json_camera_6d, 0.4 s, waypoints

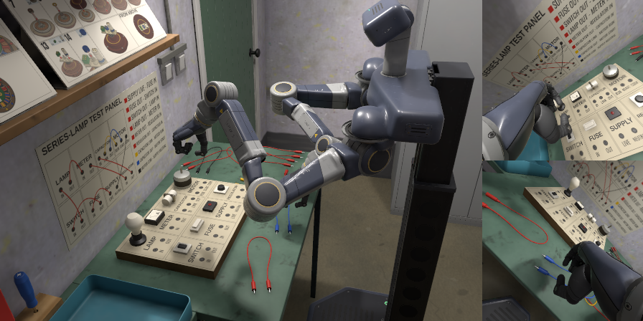R 161 151 1330, 5 86 50, -100 1 8, 10, tips 17 29 106, 18 65 108, 6 44 74, -10 40 66, -21 39 60. L -145 -12 1225, 5 87 50, 95 11 -29, 10, tips 18 -30 106, 18 -65 107, 6 -43 75, -10 -40 66, -22 -39 60. Base. Camera 874, -5 -87 -50
{"right": {"position": [0.161, 0.151, 1.330], "rotation": [-0.060, 0.504, -0.862, -0.997, 0.015, 0.078], "gripper": 0.010, "thumb": [0.017, 0.029, 0.106], "index": [0.018, 0.065, 0.108], "middle": [0.006, 0.044, 0.074], "ring": [-0.010, 0.040, 0.066], "little": [-0.021, 0.039, 0.060]}, "left": {"position": [-0.145, -0.012, 1.225], "rotation": [0.304, -0.487, 0.819, 0.951, 0.108, -0.288], "gripper": 0.010, "thumb": [0.018, -0.030, 0.106], "index": [0.018, -0.065, 0.107], "middle": [0.006, -0.043, 0.075], "ring": [-0.010, -0.040, 0.066], "little": [-0.022, -0.039, 0.060]}, "base": [0.000, 0.000, 0.000]}

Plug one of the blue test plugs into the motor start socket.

{"right": {"position": [0.164, 0.200, 1.347], "rotation": [-0.064, 0.499, -0.864, -0.997, 0.011, 0.081], "gripper": 0.009, "thumb": [0.017, 0.029, 0.106], "index": [0.018, 0.065, 0.108], "middle": [0.006, 0.044, 0.074], "ring": [-0.010, 0.040, 0.066], "little": [-0.021, 0.038, 0.059]}, "left": {"position": [-0.145, -0.012, 1.225], "rotation": [0.303, -0.486, 0.820, 0.952, 0.109, -0.287], "gripper": 0.010, "thumb": [0.017, -0.029, 0.107], "index": [0.018, -0.064, 0.107], "middle": [0.006, -0.043, 0.074], "ring": [-0.010, -0.040, 0.066], "little": [-0.021, -0.039, 0.060]}, "base": [0.000, 0.000, 0.000]}
